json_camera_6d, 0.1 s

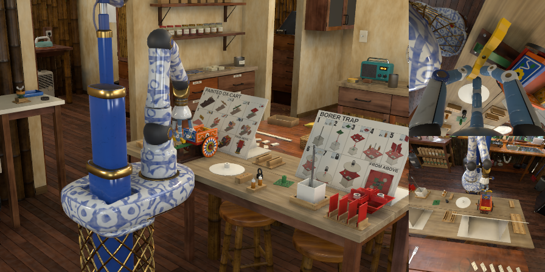R -101 7 2196, 0 96 29, 72 -20 67, 16, tips 0 -19 146, 13 7 146, -12 7 145. Base. Camera 751, 1 -96 -28
{"arm": {"position": [-0.101, 0.007, 2.196], "rotation": [-0.698, -0.207, 0.685, 0.716, -0.205, 0.667], "gripper": 0.016, "thumb": [0.000, -0.019, 0.146], "index": [0.013, 0.007, 0.146], "middle": [-0.012, 0.007, 0.145]}, "base": [0.000, 0.000, 0.000]}

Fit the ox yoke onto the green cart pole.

{"arm": {"position": [-0.101, 0.010, 2.197], "rotation": [-0.701, -0.212, 0.681, 0.713, -0.206, 0.670], "gripper": 0.001, "thumb": [0.000, -0.014, 0.145], "index": [0.014, 0.004, 0.145], "middle": [-0.012, 0.004, 0.145]}, "base": [0.000, 0.000, 0.000]}
